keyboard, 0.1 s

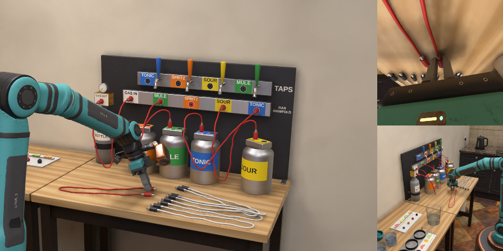R -136 689 1778, 35 94 -3, 9 0 100, 14. Camera 1493, 1 24 97, 100 -3 0

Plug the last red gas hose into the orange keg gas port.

> a3 r17 w6 i1 e1 j2 x14
